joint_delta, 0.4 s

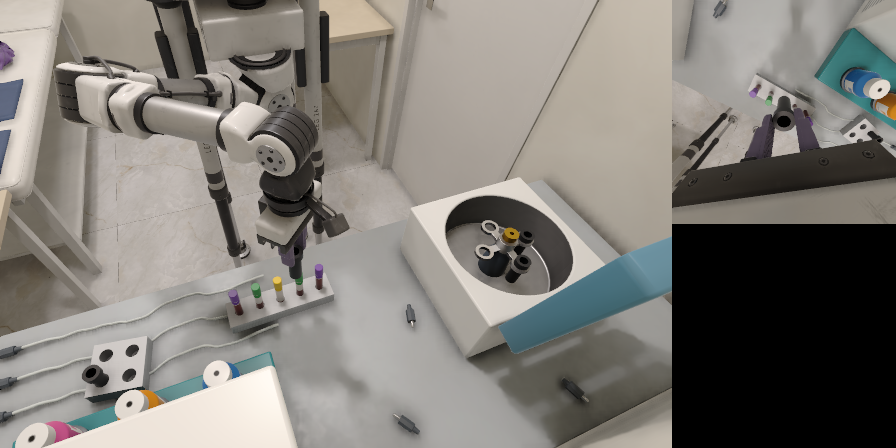R joints 68 113 -74 111 -63 96 3, 660 -56 266, 0 -1 -100, 69 -72 0, 28. Torso joints 590. Base. Camera 1017 -130 775, -59 24 -77, 35 94 3

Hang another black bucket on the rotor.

R348499489480495496624490 T502 B500500500
